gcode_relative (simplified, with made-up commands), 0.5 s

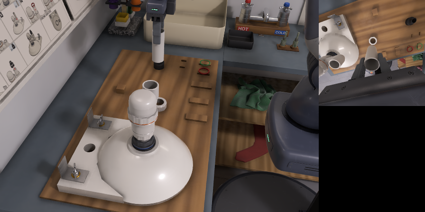R 536 -42 1050, 0 -1 -100, 2 -100 1, 35. Base. Camera 369 777 1494, 14 -75 -65, -98 -21 2

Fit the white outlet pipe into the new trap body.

G91 G1 X8.1 Y94.7 Z46.3 A0.0 B0.0 C0.0 S26.7
